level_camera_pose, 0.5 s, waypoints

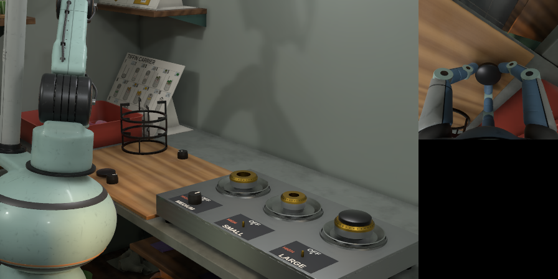R -442 644 1966, 0 100 0, -61 0 79, 41, tips 0 -29 146, 25 14 146, -25 15 146. Base. Camera 673, 0 29 96, 100 -1 0
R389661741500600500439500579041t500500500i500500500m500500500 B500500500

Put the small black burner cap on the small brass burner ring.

R399651733500600500439500579027t500521491i472485485m528484485
